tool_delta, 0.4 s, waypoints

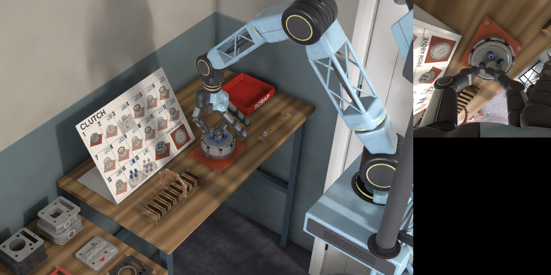R 28 1375 1669, 0 100 0, 99 0 -11, 11, tips 0 -18 176, 30 125 157, 0 16 178, -30 121 160. Base. Camera 1486, 1 65 76, 100 -1 0

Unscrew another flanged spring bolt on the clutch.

R500500500500501449489t500506498i500490508m500489496r500495504 B500500500
